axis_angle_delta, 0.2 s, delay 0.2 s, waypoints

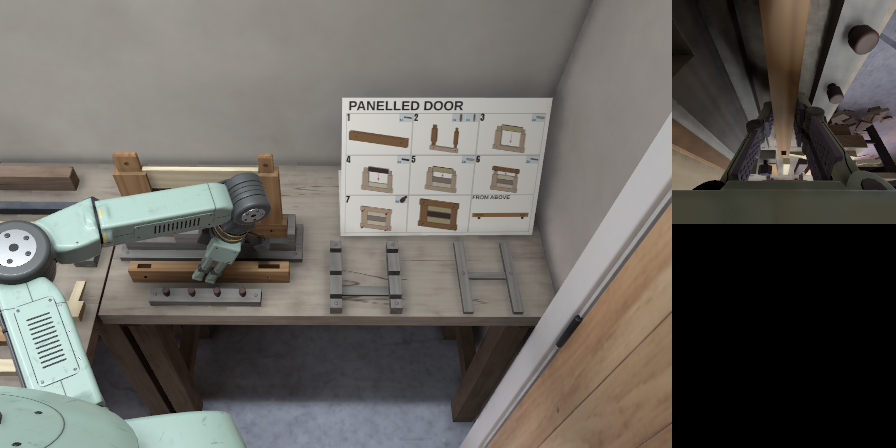R 685 -114 40, 7 41 -91, -98 17 0, 24. Base. Camera 2 -228 1078, 58 -13 -81, -18 -98 2

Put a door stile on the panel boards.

position: 0.0 0.0 1.0; rotation: 0.44 -0.65 0.63 0.1; gripper: 0.0
base: 0.0 0.0 0.0
